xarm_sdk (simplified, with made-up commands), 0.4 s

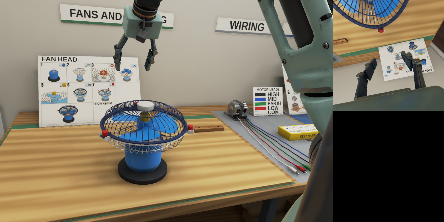R 619 273 301, 50 16 -85, -29 96 1, 86. Base. Camera -163 246 447, 93 -11 -36, -9 -99 7
arm.set_servo_cartesian([619.4, 273.4, 300.8, 179.3, 31.6, -163.6])
arm.set_gripper_position(530)
base.move(0.0, 0.0, 0.0)

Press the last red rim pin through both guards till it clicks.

arm.set_servo_cartesian([626.9, 276.9, 317.9, 179.4, 33.2, -162.0])
arm.set_gripper_position(850)
base.move(0.0, 0.1, 0.0)
